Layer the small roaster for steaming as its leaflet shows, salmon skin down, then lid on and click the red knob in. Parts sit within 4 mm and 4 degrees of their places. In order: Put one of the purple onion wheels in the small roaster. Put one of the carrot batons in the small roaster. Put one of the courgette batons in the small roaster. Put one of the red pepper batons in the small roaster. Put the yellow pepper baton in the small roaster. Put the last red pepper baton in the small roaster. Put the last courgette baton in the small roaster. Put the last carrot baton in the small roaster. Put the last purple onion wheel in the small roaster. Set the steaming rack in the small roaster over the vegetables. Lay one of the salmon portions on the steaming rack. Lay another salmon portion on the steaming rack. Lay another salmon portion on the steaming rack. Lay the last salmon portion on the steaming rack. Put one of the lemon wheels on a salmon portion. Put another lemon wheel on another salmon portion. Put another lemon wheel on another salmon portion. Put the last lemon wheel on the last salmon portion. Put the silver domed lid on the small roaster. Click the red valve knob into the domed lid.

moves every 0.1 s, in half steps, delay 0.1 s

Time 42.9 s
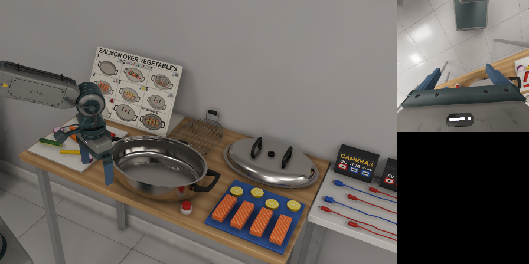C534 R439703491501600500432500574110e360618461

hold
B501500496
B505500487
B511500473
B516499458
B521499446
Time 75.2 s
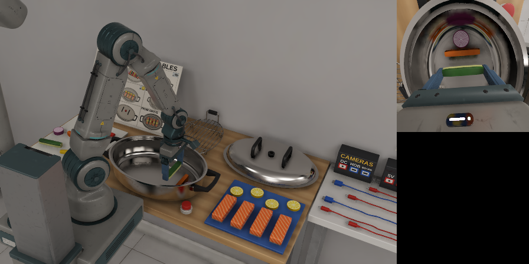C534 R488759561499600501455500411093e453624529

R499548498
R500532500499500498513
R500516500
hold
hold
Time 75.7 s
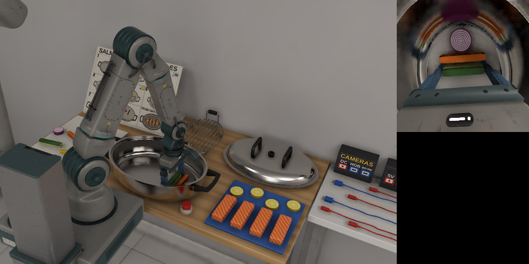C534 R488768561500600500455500411106e462629537

hold
hold
R500478500
R501454502
R496426506500506500500
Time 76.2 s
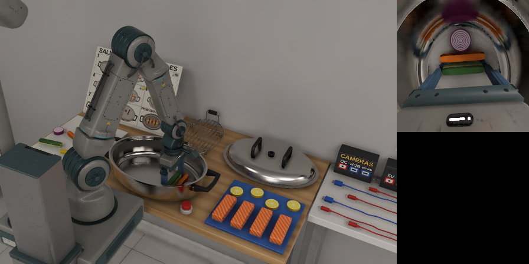C534 R488766561500600500455500411106e461628536

R487414515500514500500
R464418536500526500500
R443434557500536500500
R430454574498544501500
R424468579498546501500
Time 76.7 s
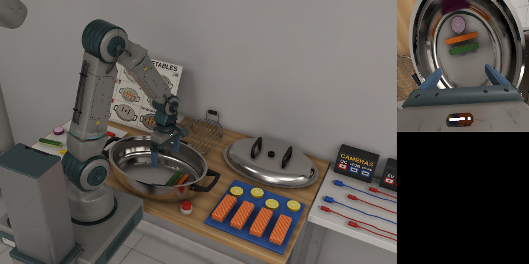C534 R480747569501600501438501422106e444621526

R420480581501548502500
R419486583500548500500
R421492582500548500500
R421494582500548500500
R418498581501550502500
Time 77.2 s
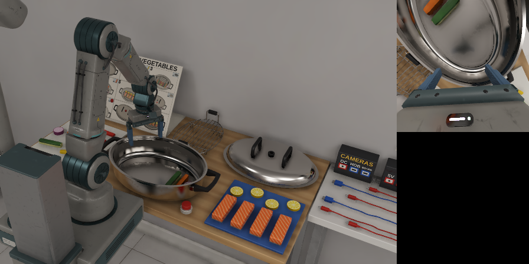C534 R459742589501600500412501453106e438621531

R419500583501550502500
R419502583500550500500
R421504582500548500500
R420508581500548500500
R421512582500548500500
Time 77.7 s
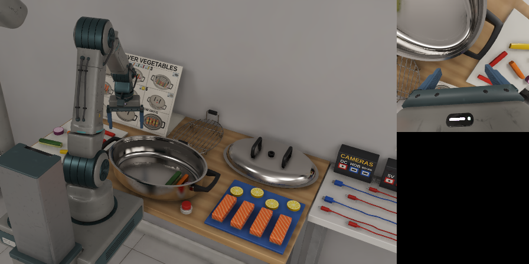C534 R438743610500600500400500495106e434625544

R421518582502548499500
R422524580502548499500
R428536573502546499500
R437548564501542502500
R456552544501532502500
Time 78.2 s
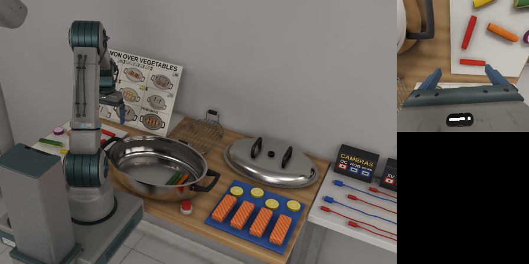C534 R418749629500600500407501536106e425633561

R478548523500524500500
R493528508502512499500
hold
R502500499
hold
